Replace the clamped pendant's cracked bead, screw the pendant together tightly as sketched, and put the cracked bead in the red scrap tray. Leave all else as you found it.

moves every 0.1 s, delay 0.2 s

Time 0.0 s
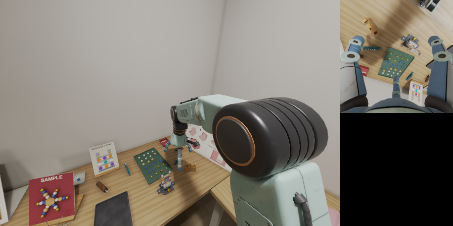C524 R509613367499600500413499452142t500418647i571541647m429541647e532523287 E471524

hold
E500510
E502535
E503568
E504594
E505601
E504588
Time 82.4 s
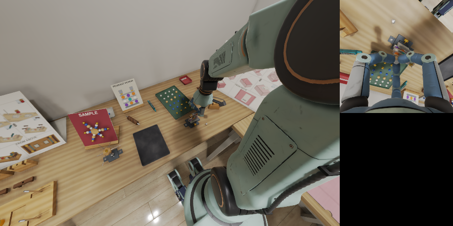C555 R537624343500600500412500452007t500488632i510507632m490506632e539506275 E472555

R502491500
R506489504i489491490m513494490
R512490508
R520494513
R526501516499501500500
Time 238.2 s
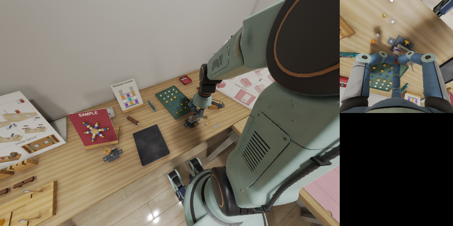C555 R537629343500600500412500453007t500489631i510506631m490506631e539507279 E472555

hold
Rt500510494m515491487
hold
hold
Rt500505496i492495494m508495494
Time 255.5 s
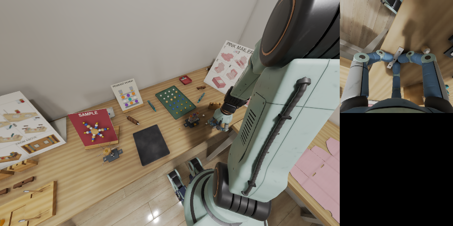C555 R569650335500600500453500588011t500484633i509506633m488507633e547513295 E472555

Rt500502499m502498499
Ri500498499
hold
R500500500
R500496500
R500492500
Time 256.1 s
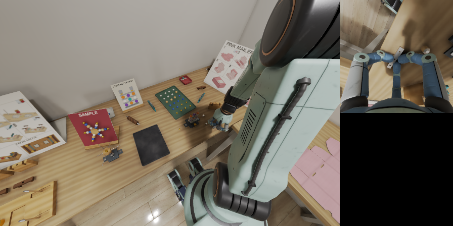C555 R569650335500600500453500588010t500485632i510507632m490507632e547513295 E472555

R500490500
R500490500
R500485500
R500479500
R500471500
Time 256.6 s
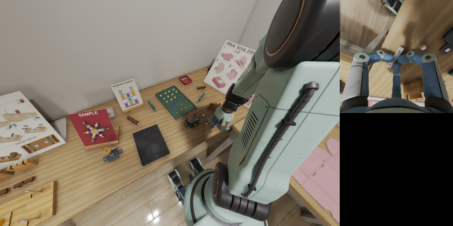C555 R569646335500600500453500588010t500485633i510506632m490506632e546511292 E472555

R500464501
R499459501
R494459501
R482466503
R468475506
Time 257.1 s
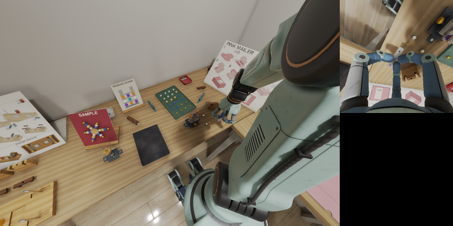C555 R568625335500600500453500588010t500485633i510506632m490506632e541506274 E472555

R458487508
R454496509
R454500508500500501500
R456500507
R464501506
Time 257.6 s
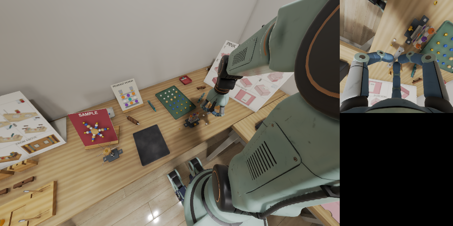C555 R547618339501600500453501588010t500485633i510506632m490506632e539505268 E472555

R471502506
R479505504
R486508502
R493508501
R498506501
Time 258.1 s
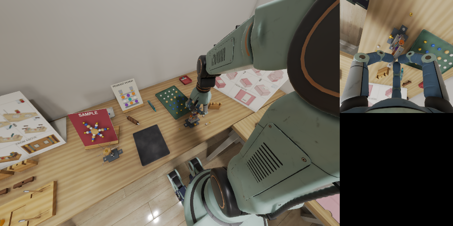C555 R533619341501600499453501588010t500485633i510506632m490506632e539505271 E472555

hold
hold
hold
R500501500
hold
hold
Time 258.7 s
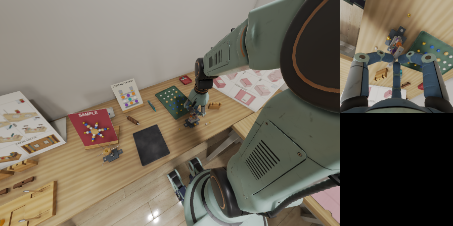C555 R532621342500600500453500588010t500485633i510506632m490506632e539506273 E472555

hold
R500501499501500499500
R500502499
R500503500501500499500
R500503500501500499500
R500503500
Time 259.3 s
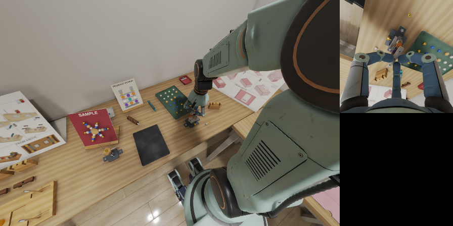C555 R532622341501600501453500588010t500485633i510506632m490506632e539506273 E472555

R500503500
R500505500
R500506500
R500507500
R500506500
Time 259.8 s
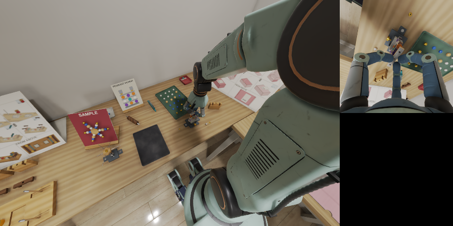C555 R532624341502600501453500588010t500485633i510506632m490506632e539506274 E472555

R500504500
hold
hold
hold
Rt500501499i500499499
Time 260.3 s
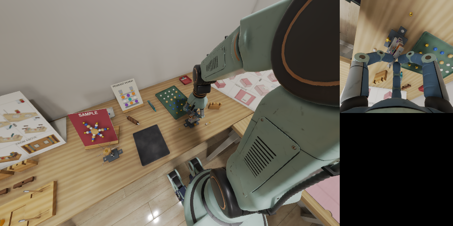C555 R532626341502600501453500588010t500485633i510506632m490506632e538506275 E472555

Rt500499500i503501500m497501500
Rt500496500i506503501m494503501
Rt500496500i507504501m493504501
hold
hold
hold
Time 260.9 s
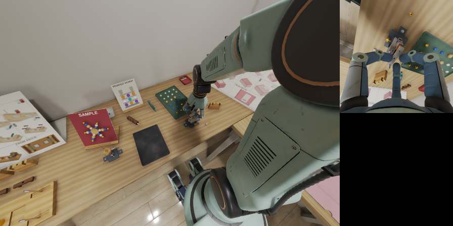C555 R532626341502600501453500588020t500481633i515509632m485509633e538506275 E472555

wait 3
R500497500
R500493500
R500490500
R501490500500499500500t500501500i500499500m501499499
R507489500500493500500t500502499i498499499m502498498
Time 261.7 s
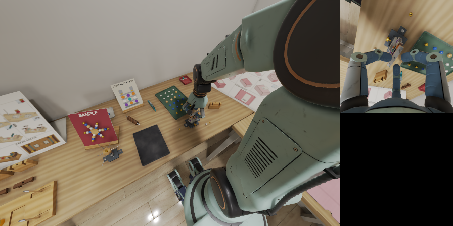C555 R532624341502600501453500588023t500480633i517510633m483510633e539506273 E472555

R514488499500485500500t500501500i500499500m501499500
R520492499499471500500t500501499i498499499m502499499
R524497499499459500500t500501500
R526500499499453500500
R526500498499452500500t500500501i500500501m499500501
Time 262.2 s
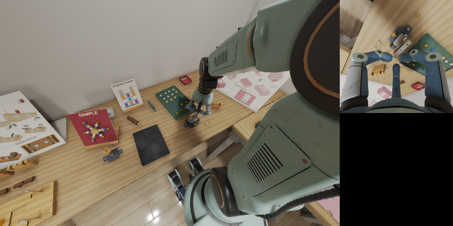C555 R537619341501600502433500574021t500482632i516509632m485509632e539505270 E472555

R527501498499450500500
R526502498499451499500
R526505498499451499500
R523509499499455499500
R518519499499472500500
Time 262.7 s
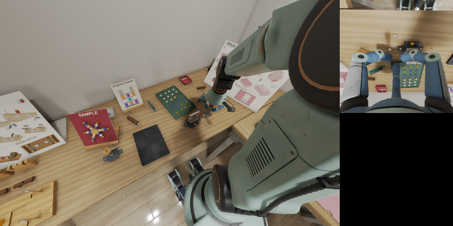C555 R553620340499600501401499485020t500482633i516509633m484509633e539505272 E472555

R512530499500490500500
R506537499
R501538500
R500534500
R500527500
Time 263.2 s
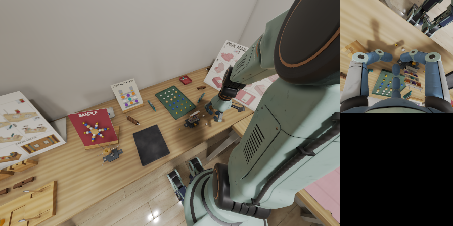C555 R560634340499600500412499453020t500482633i516509633m484509633e542509285 E472555

R500520499
R500513500
R500506500
hold
hold
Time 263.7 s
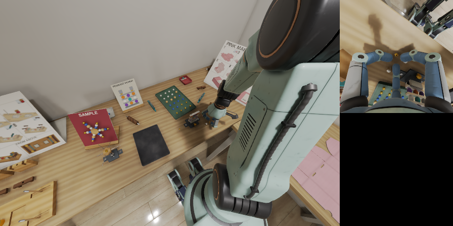C555 R560646340500600500412499453020t500482633i516509633m484509633e544512293 E472555

hold
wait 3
R500503500
R499507500
R499508500
R500508500
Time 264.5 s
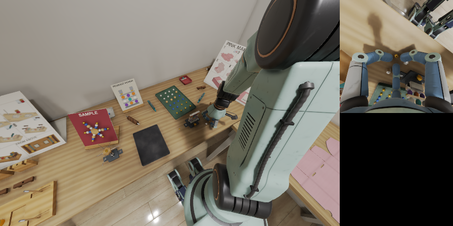C555 R560647340500600500412500453020t500482633i516509633m484509633e544512294 E472555

R500508500
R500507500
hold
R500501500
Rt500505500i496497500m504498500
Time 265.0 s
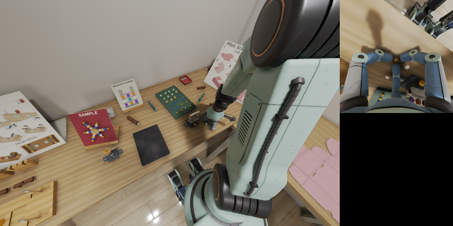C555 R560651340500600500412500453020t500482633i516509633m484509633e545514297 E472555

hold
Ri496498500m504498500
Rt500504500i496498500m504498500
Rt500504500i496498500m504498500
R500501500t500504500i496498500m504498500
Rt500504500i496498500m504498500
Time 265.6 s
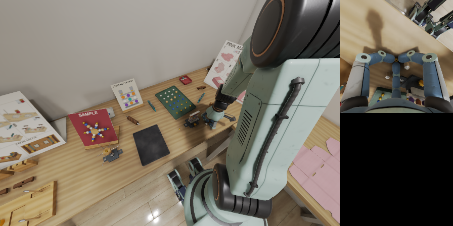C555 R560651340500600500412500453008t500488632i511506632m489506632e545514297 E472555

Rt500500499i499499499m501499499
Rt500502498i496498497m504498497
Ri496497496m504497496
Ri496498497m504498497
hold
hold
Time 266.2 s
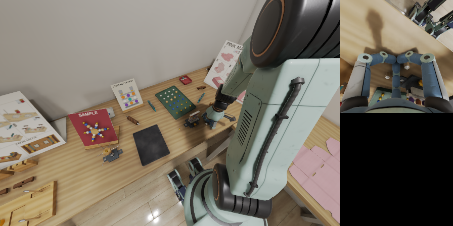C555 R560651340500600500412500453004t500490632i509505632m491505632e545514297 E472555

R500498500
R500495500
R500493500
R500492500
R500492500
R500491500
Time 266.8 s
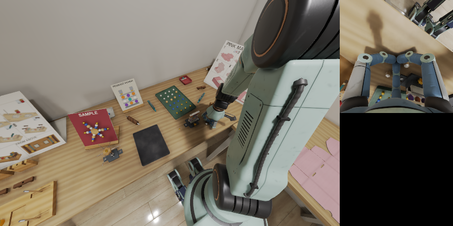C555 R560648340500600500412500453004t500490632i509505632m491505632e544512294 E472555

R500487501
R500481500
R500473500
R500466500
R500461500
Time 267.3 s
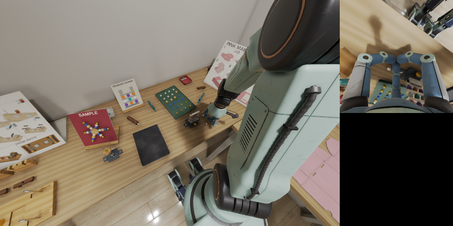C555 R560641340500600500412500453004t500490632i509505632m491505632e543509286 E472555

R497460501
R487465502
R476472504
R467484505
R464494505
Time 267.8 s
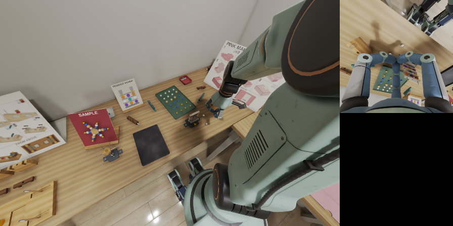C555 R556621340500600500412500453004t500490632i509505632m491505632e539505271 E472555

R468499504
R473501504
R481505503500500500500
R488509502
R495510501
